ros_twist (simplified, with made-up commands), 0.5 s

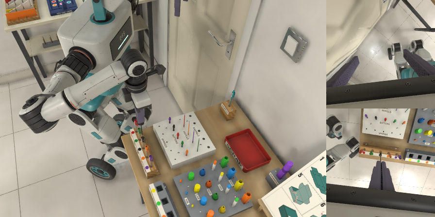R 359 -331 222, 0 0 -100, 66 -75 0, 1. L 316 307 285, 0 0 -100, 0 -100 0, 128. Base. Camera 618 -839 988, -20 59 -78, 95 33 0

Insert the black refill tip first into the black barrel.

right_twist: {linear: {x: 0.000, y: 0.000, z: -0.122}, angular: {x: 0.00, y: 0.00, z: 0.00}}
right_gripper: {position: 0.000}
left_twist: {linear: {x: 0.000, y: 0.000, z: 0.000}, angular: {x: 0.00, y: 0.00, z: 0.00}}
left_gripper: {position: 0.128}
cmd_vel: {linear: {x: 0.000, y: 0.000}, angular: {z: 0.000}}
